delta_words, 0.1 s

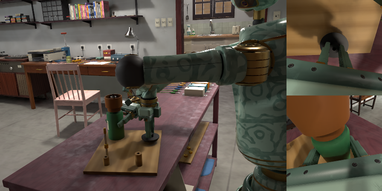R -143 391 990, -65 34 -68, -73 1 69, 69. L 6 427 941, -1 100 -1, 39 1 92, 23. Base. Camera 476, -1 27 96, 100 5 0

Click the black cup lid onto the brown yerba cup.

R down 1 away 1 tipaway 0 close 5 L left 3 up 40 away 1 ccw 3 close 6 B500500500
